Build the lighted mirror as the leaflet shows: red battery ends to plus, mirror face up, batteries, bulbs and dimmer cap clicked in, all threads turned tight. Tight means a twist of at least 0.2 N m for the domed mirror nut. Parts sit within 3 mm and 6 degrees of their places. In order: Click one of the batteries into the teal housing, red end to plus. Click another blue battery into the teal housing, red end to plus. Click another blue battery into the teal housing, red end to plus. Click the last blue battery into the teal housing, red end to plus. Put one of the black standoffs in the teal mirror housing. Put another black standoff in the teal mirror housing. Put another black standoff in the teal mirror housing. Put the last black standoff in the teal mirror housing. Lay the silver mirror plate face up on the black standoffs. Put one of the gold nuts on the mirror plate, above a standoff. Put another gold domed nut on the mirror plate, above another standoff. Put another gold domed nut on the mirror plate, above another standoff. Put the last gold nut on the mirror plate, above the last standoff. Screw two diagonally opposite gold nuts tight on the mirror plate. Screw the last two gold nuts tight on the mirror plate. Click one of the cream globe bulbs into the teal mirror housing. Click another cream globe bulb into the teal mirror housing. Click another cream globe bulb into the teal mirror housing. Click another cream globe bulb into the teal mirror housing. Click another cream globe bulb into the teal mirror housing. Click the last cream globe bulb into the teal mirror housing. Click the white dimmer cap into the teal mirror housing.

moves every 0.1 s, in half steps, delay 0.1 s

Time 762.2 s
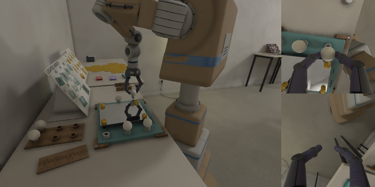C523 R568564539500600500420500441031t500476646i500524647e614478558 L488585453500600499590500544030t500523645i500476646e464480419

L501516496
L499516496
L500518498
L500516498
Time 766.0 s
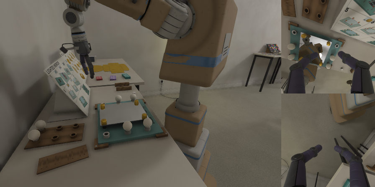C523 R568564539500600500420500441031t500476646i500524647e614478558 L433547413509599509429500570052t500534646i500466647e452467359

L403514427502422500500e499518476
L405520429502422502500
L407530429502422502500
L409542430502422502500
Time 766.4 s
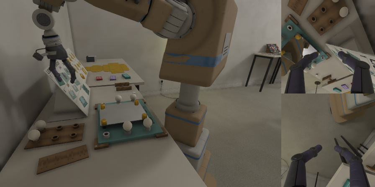C523 R568564539500600500420500441031t500476646i500524647e614478558 L412551397504599515402501519052t500534646i500466647e452472354

L416556437505424503500
L426574446505422503500
L439588454503422504500
L460590471501430506500
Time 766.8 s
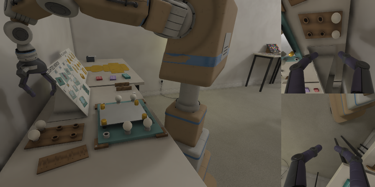C523 R568564539500600500420500441031t500476646i500524647e614478558 L395565384495598518407502463052t500534646i500466647e449483356

L478586485501438506500
L491564495503456506500
L498538500503474504500
L500518502
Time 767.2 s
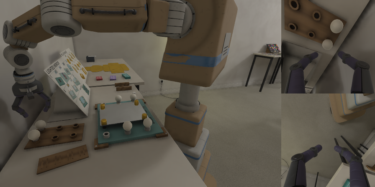C523 R568564539500600500420500441031t500476646i500524647e614478558 L390581381486598515428501430052t500534646i500466647e449492355

L503504504500496502500
hold
hold
hold
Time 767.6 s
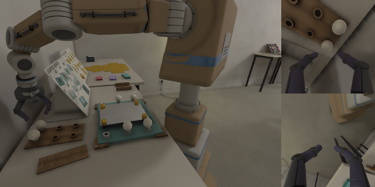C523 R568564539500600500420500441031t500476646i500524647e614478558 L390582381485598515431500428052t500534646i500466647e449493354

hold
hold
L505496503
hold
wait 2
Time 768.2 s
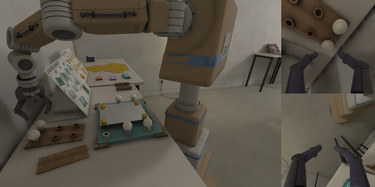C523 R568564539500600500420500441031t500476646i500524647e614478558 L390582382485598515431500428052t500534646i500466647e449493354

L502508500
L502520500500502500500
L502536500
L502544500
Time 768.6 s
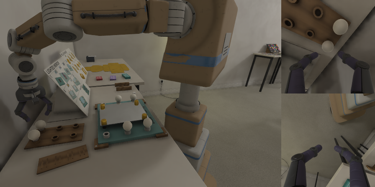C523 R568564539500600500420500441031t500476646i500524647e614478558 L390586382485598515430500428052t500534646i500466647e449496356

L502538500
L504526499
L504512499
hold
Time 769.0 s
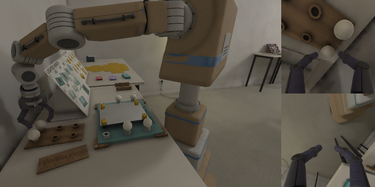C523 R568564539500600500420500441031t500476646i500524647e614478558 L390594382485598515430500428052t500534646i500466647e449500358

hold
hold
L502496500t500495500i500505500
L500496502
Li500505500
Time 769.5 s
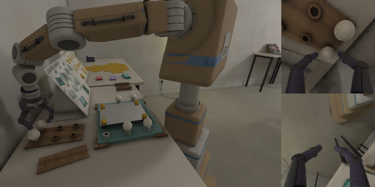C523 R568564539500600500420500441031t500476646i500524647e614478558 L390594382485598515430500428046t500531646i500469647e449500359

Lt500495500i500505500
Li500505500
Lt500496500i500505500
Lt500496500i500505500
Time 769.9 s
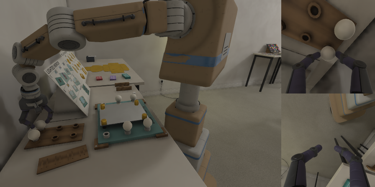C523 R568564539500600500420500441031t500476646i500524647e614478558 L390594382485598515430500428036t500526646i500474647e449500359

Lt500500501i500501500
Lt500492498i500514496
L504496499t500483494i500527490
L504484499t500476490i500535484
L502470498i500533484
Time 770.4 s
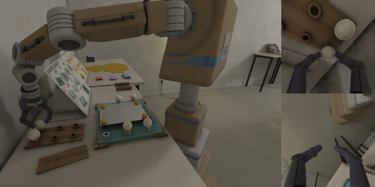C523 R568564539500600500420500441031t500476646i500524647e614478558 L390593382485598515430500428031t500524646i500477646e449499358

L504452497500504500500t500475490i500534484
L506438501500508500500t500476490
L509414507500514500500
L516396516500520500500e504436487
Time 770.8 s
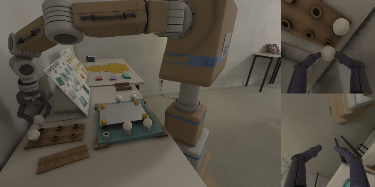C523 R568564539500600500420500441031t500476646i500524647e614478558 L390583382485598515428500431030t500524645i500477646e449492354

L530386526500524500500
L544390538498526498500
L556404555498526498500
L569420571500526498500
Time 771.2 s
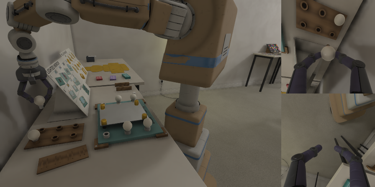C523 R568564539500600500420500441031t500476646i500524647e614478558 L396560389487598517417499445030t500524645i500477646e451479350

L578442580500526498500
L583462585500526498500
L587480588500526498500e498472529
L588492590502526498500e496472539
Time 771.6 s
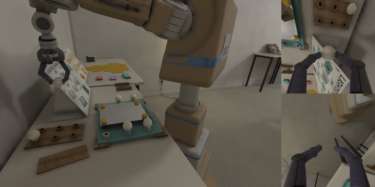C523 R568564539500600500420500441031t500476646i500524647e614478558 L412550406491598519408499461030t500524645i500477646e452473352

L590504590502526498500
L590518590502526498500
L585536587500528498500
L578552580500528498500
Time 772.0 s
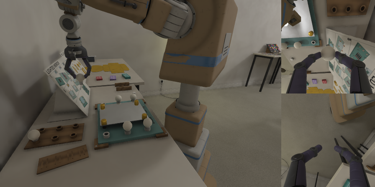C523 R568564539500600500420500441031t500476646i500524647e614478558 L430552425494598520402499479030t500523645i500477646e450472363

L568572565502526498500
L556590553502524498500
L537596533502522498500
L521590517502520500500
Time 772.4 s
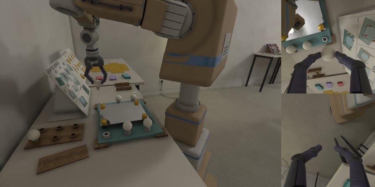C523 R568564539500600500420500441031t500476646i500524647e614478558 L443569438499598520400500497030t500523645i500477646e447482375

L509568507502516500500
L502540500502508502500
L502520498502504502500
hold
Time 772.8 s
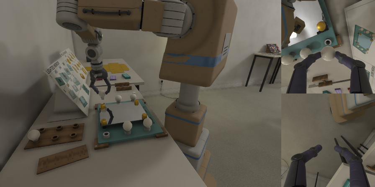C523 R568564539500600500420500441031t500476646i500524647e614478558 L445582440501598520400500507030t500523645i500477646e447488377

hold
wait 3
L499498496
L499498494
hold
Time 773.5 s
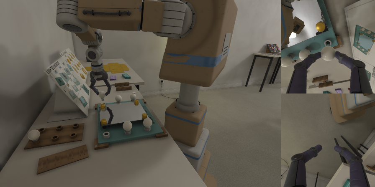C523 R568564539500600500420500441031t500476646i500524647e614478558 L444582440501598521400499507030t500523645i500477646e447488377

hold
hold
L504510499498500502500
L506520499496500503500
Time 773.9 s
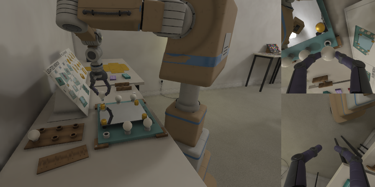C523 R568564539500600500420500441031t500476646i500524647e614478558 L444583440500598520400499507030t500523645i500477646e447489377

L504522499
L502518498
L502518498500500502500
L502518498
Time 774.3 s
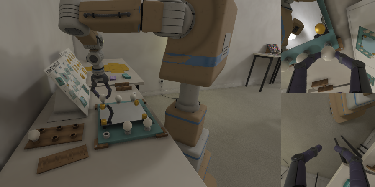C523 R568564539500600500420500441031t500476646i500524647e614478558 L445588440500598519400498507030t500523645i500477646e447492379

L499516496
L499516496
L502514498
L501516496
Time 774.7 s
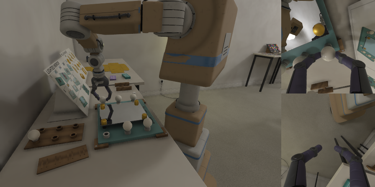C523 R568564539500600500420500441031t500476646i500524647e614478558 L445591440499598519400498507030t500523645i500477646e447494380

L501520496
L501522494
hold
hold
L503510493
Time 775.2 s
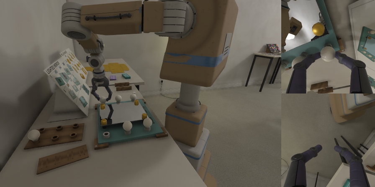C523 R568564539500600500420500441031t500476646i500524647e613478558 L445591440499598520400497507030t500523645i500476645e447494380

L503500493
L503492493
L503486493
hold
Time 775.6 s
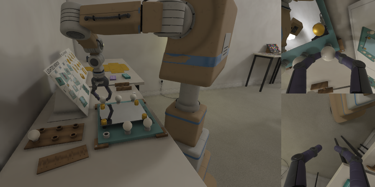C523 R568564539500600500420500441031t500476646i500524647e614478558 L445590440499598519400498507030t500524645i500477646e447494380

L501488496
hold
L501490496
Lt500482494i500525490
L501490496t500494498i500509497
L501488496t500501500i500499500
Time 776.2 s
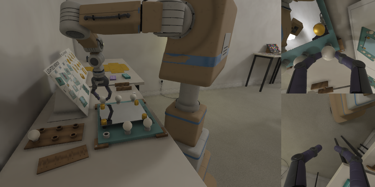C523 R568564539500600500420500441031t500476646i500524647e614478558 L445590440499598519400498507029t500523645i500478646e447493379

L501480496t500503500i500496500
L500472498t500505500i500494500
L500460498500498500500t500510500i500488500e500474498
L497448492500496500500e501462494
